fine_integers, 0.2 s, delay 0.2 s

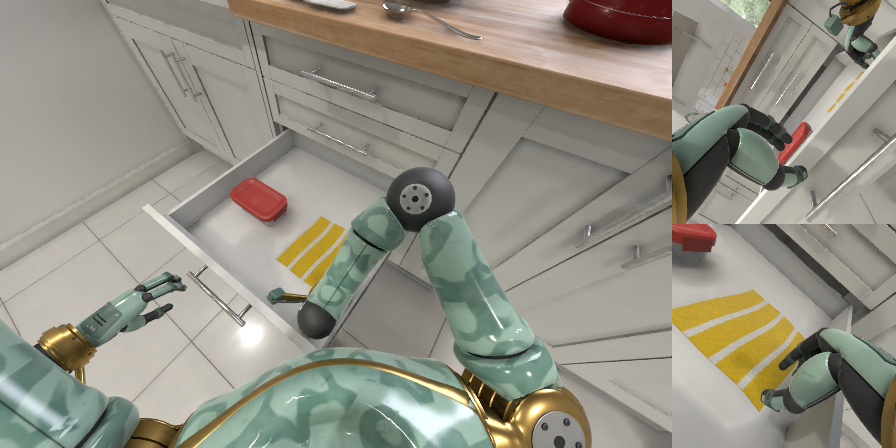R 304 -19 525, 12 15 -98, 78 -62 0, 18, tips 13 18 104, 12 61 105, 5 36 62. L 292 266 620, 46 -26 -85, -60 61 -51, 31, tips 13 -17 104, 18 -61 105, 3 -61 105. Camera 124 -8 1041, 56 -9 -83, -15 -99 0
30441,-1855,52539,-27451,-13285,-2592,1839,1294,1780,10422,1222,6131,10469,546,3627,6190,29190,26617,62037,-10895,25134,-6203,3111,1289,-1736,10407,1754,-6093,10517,346,-6121,10511

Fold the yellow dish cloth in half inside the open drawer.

30498,-1802,51781,-27397,-13323,-2594,1813,1273,1786,10412,1212,6098,10468,543,3638,6196,29241,26529,63109,-10875,25137,-6268,3042,1283,-1809,10428,1774,-6050,10462,282,-6095,10495
